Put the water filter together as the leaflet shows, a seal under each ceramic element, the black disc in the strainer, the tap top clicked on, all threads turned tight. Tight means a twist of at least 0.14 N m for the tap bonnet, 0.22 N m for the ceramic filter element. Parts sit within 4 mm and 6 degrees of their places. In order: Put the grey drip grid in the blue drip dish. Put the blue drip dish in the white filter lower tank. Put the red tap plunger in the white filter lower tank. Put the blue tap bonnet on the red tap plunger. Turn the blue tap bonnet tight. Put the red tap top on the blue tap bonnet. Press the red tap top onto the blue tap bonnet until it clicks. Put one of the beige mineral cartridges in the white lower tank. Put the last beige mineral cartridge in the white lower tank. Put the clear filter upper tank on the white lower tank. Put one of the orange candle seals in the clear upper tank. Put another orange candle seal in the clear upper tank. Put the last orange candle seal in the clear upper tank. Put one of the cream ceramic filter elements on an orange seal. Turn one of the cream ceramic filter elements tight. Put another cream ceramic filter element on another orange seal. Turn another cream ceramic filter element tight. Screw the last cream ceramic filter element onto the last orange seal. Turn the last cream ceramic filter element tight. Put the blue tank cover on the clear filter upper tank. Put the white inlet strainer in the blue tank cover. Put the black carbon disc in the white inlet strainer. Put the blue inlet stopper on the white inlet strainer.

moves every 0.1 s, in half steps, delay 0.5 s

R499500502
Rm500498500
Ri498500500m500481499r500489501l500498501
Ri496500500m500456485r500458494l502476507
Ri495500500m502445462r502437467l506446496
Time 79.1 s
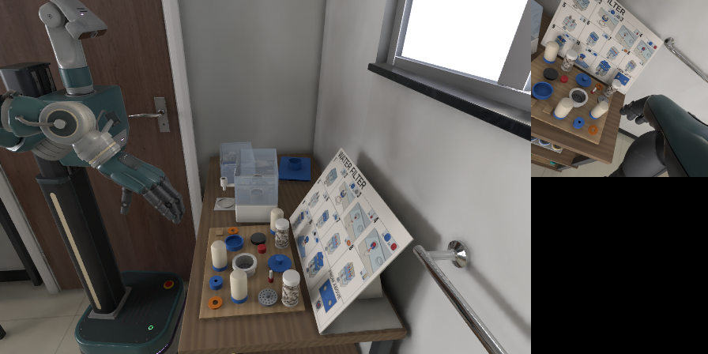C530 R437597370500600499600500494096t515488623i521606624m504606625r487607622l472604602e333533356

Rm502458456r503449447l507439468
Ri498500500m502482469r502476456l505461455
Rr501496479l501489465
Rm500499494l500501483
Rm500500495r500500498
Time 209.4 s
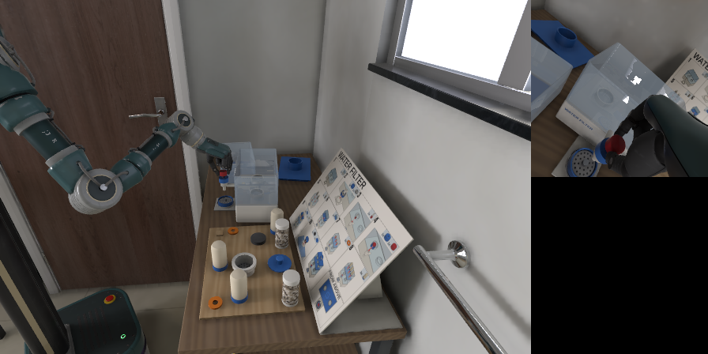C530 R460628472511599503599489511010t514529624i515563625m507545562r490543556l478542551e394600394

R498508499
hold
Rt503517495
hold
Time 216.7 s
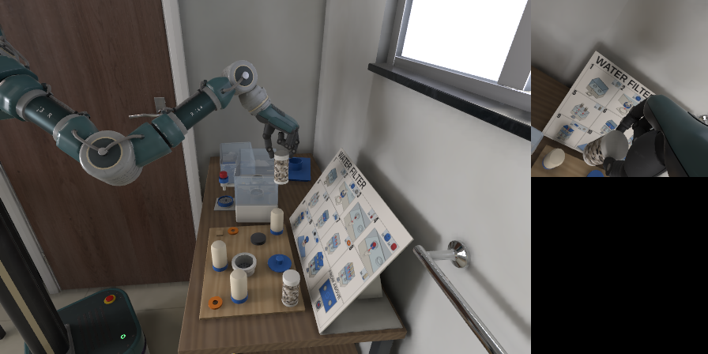C530 R505586428500600499600500500021t515522624i515570625m506545563r490543556l478542551e419571386

R469574599
R471578594
R470576587
R474566574
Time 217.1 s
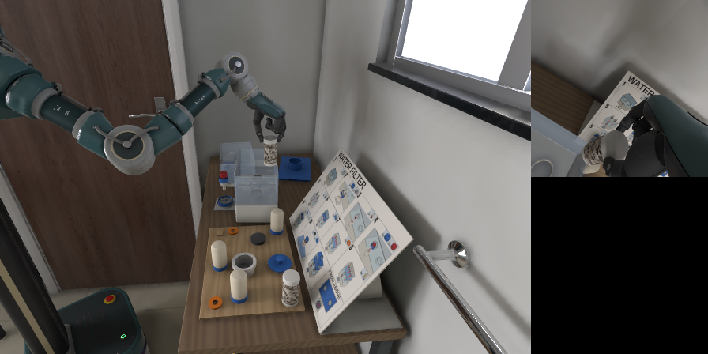C530 R498591456500600499600500500021t515522624i515570625m506545563r490543556l478542551e419576401

R479554556
R489542532
R494530513
R498516501
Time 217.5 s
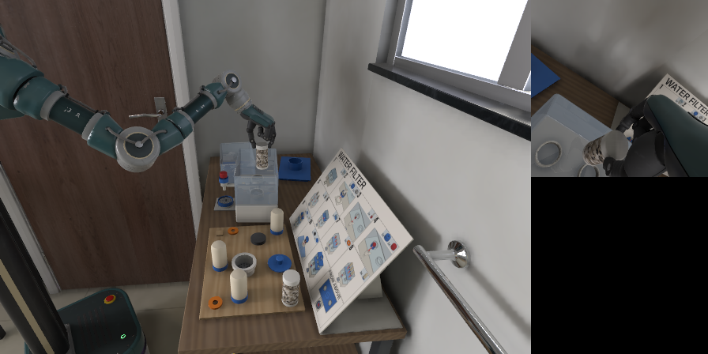C530 R493606474500600499600500500021t515522624i515570625m506545563r490543556l478542551e415581414

hold
hold
hold
R496498501
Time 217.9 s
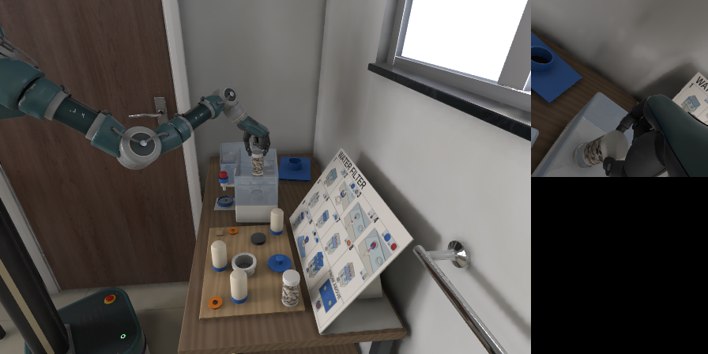C530 R489618484500600499600500500021t515522624i515570625m506545563r490543556l478542551e412584420

R498504501499500502500
R498508501
R498506499
R496506499
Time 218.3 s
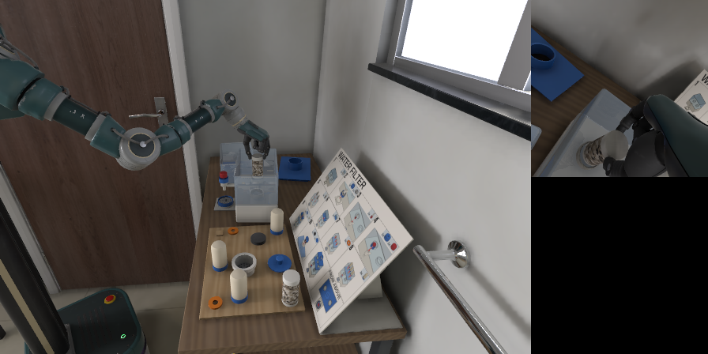C530 R490619484500600499600500500021t515522624i515570625m506545563r490543556l478542551e412584420

R496506499
R496508501
R498508501
R498508501
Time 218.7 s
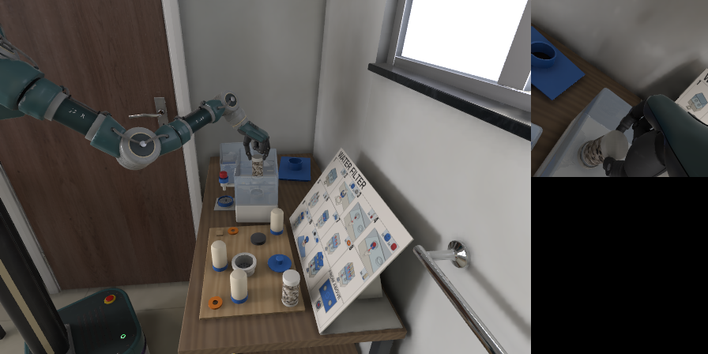C530 R490620484499600498600501500021t515522624i515570625m506545563r490543556l478542551e412584421

R496506501e505496497
R496504499
hold
R498500499
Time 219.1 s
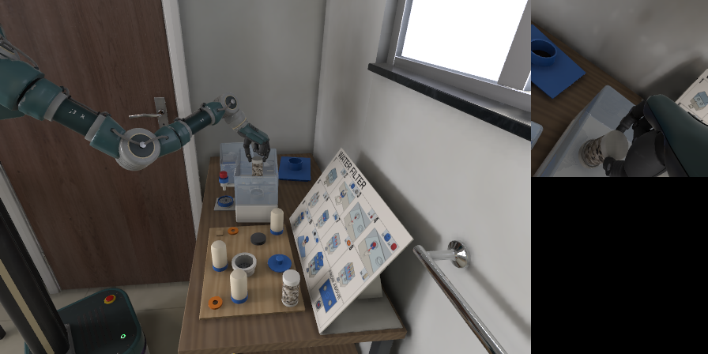C530 R490622484499600498600501500021t515522624i515570625m506545563r490543556l478542551e411584421

R498498501
hold
hold
hold
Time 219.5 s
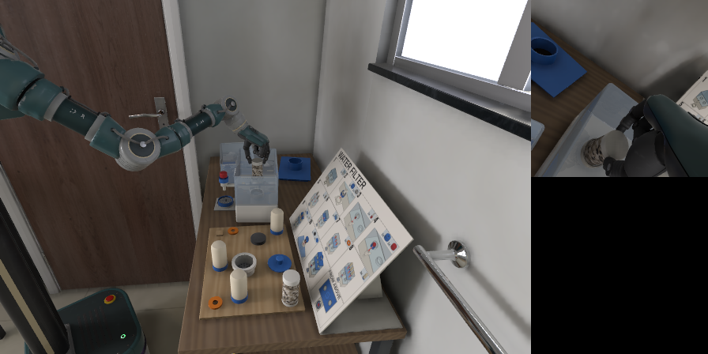C530 R489623484499600499600501500021t515522624i515570625m506545563r490543556l478542551e412584420

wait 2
R496498499500498500500t501509498i501491498
R496498499500496500500t500501500i500499500
Rt500499500i500501500
Rt500498500i500501500
Rt500498500i500502500
R498496499t500497500i500502500
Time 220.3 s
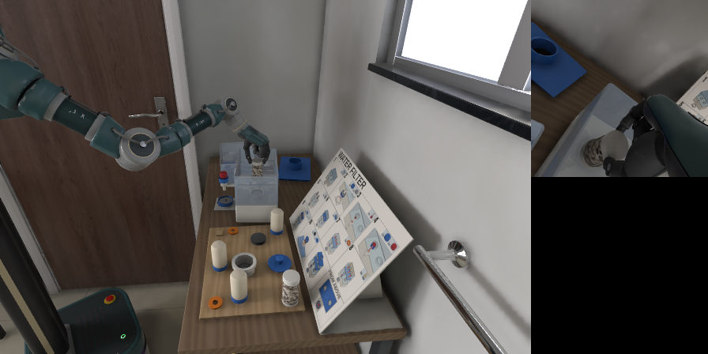C530 R489623484499600498600501501021t515522624i515570625m506545563r490543556l478542551e412584420

R498484501500502500500t500497500i500504500
R499466502500504500500i500503500m500499503r500499502l500499501
R497444503m500499506r500497503l500498504
R497432495t500498500i500503500m500500507r500498506l500499503
R503442459t500496500i500505500m500500506r500499504l501499505
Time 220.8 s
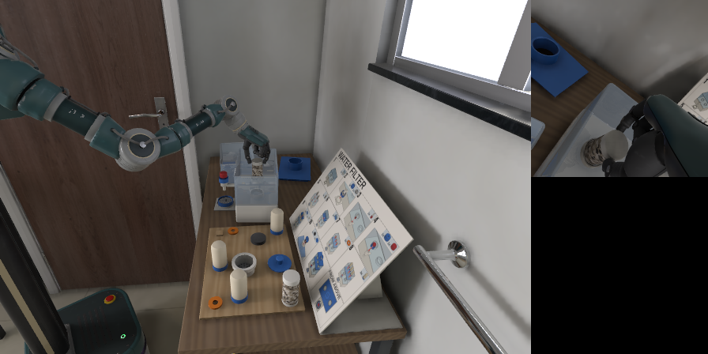C530 R489623484499600498600501502025t515519624i515573625m506545563r490543556l478542551e412584420

R512458422m500500505r500500503l501499504
R517480392m500500504r500500502l501499504
R518492382500500500500r500500502l500500502
R518500380r500500502l500500502
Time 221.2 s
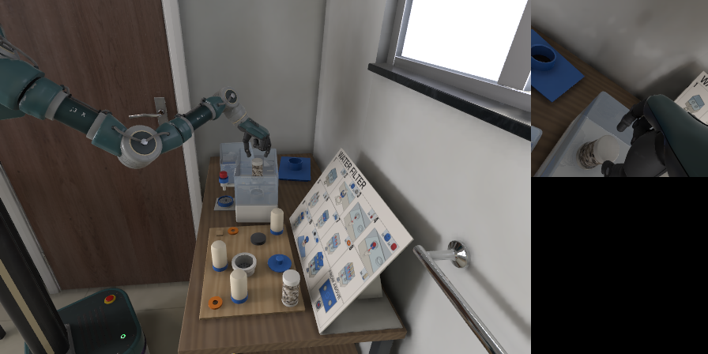C530 R489613484499600499600501500029t515516624i515576625m506544568r490540560l478540554e414582420

R520500381r500500502l500500501e493494408
R518504380r500500502e491490410
R518506380e485488414
R518512382e482488420
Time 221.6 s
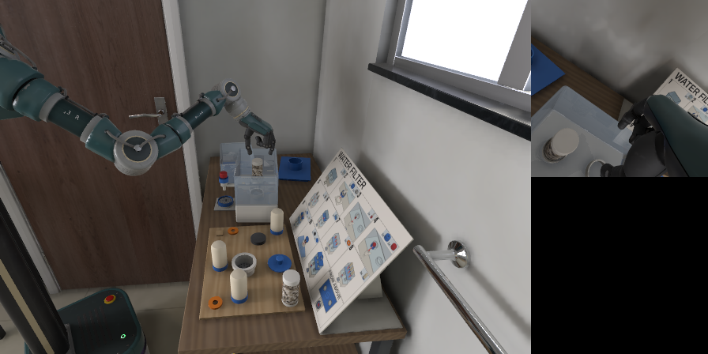C530 R494608461499600499600501500034t515513624i515581625m506544574r490540564l479539559e415582405

R520516383501500498500
R518522382
R518526382
R518530382
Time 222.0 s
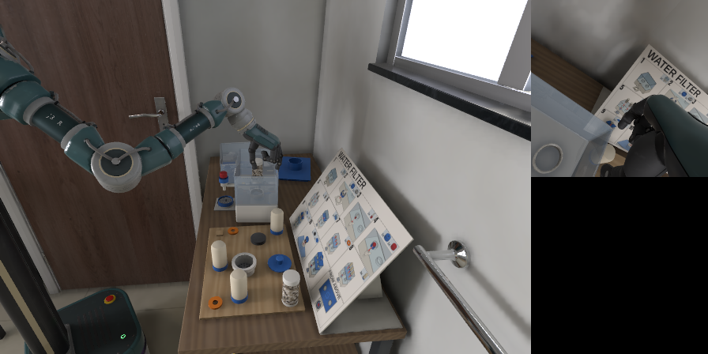C530 R498609438499600499600501500035t515513624i515581625m506544574r490540566l479539560e413581385

R519534385
R518538387
R516542388
R515540392
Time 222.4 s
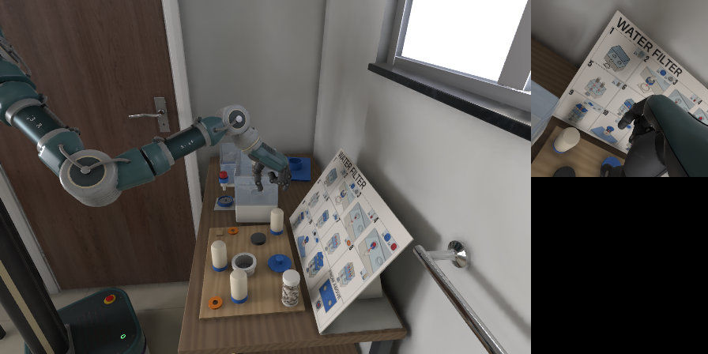C530 R503614410499600499600501501035t515513624i515581625m506544574r490540566l479539560e408578370

R514538396
R512534410
R509528428
R506516452
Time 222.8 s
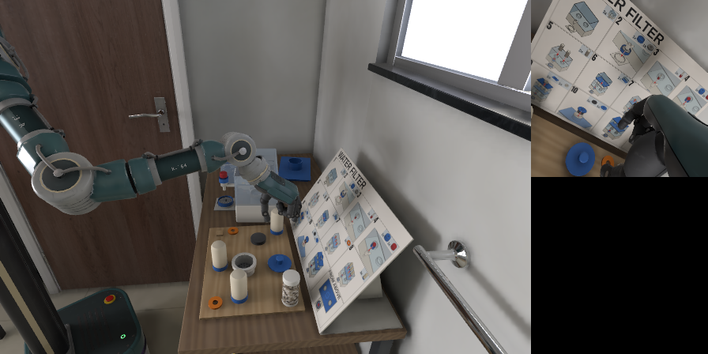C530 R508623386499600499600501501035t515513624i515581625m506544574r490540566l479539560e404575362

R503510470
R498502485
hold
hold
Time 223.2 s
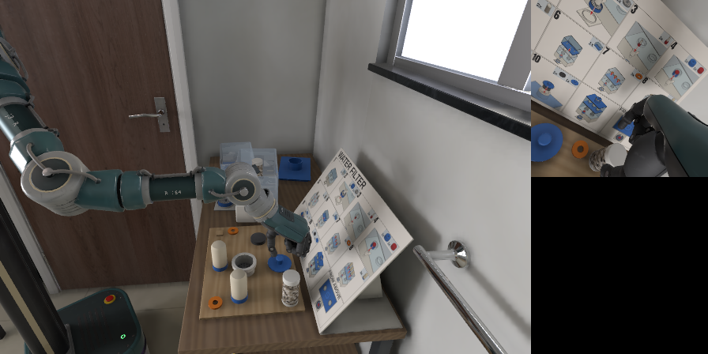C530 R511630369499600499600501501035t515513624i515581625m506544574r490540566l479539560e404574360

R498498501
hold
hold
R496508501
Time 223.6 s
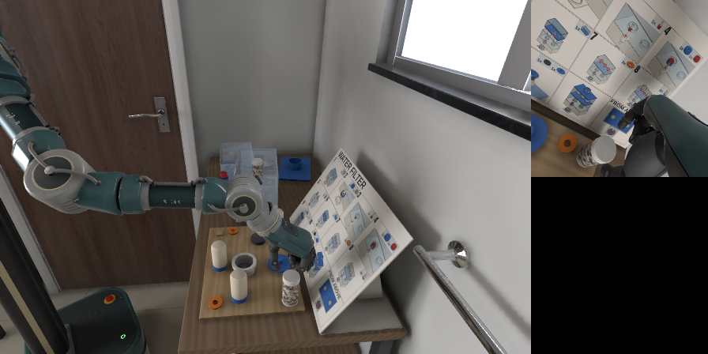C530 R512631365499600499600501501035t515513624i515581625m506544574r490540566l479539560e405573360

R495520503t500503500i500497500
R495528503
R495530503t500509499i500491499m500500498r500500498l500500498
R496524501t499500500i500499500m500500501r500500501l501500500
